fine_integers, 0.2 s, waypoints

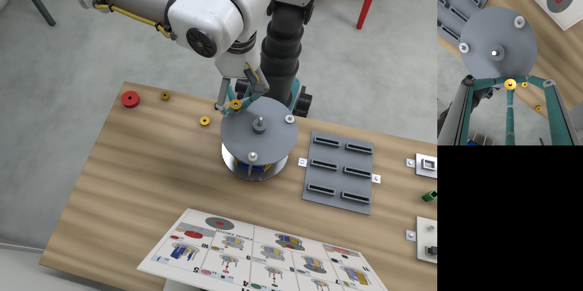R 428 -34 149, -1 0 -100, 25 -97 0, 22, tips 0 -17 198, 15 8 199, -15 8 199. Camera 782 75 738, -37 -17 -91, -35 94 -3
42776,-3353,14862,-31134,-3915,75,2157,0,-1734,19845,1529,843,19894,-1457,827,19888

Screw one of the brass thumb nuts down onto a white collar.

42876,-3333,14866,-30805,6163,-30,671,0,-812,19558,186,134,19440,-173,231,19436
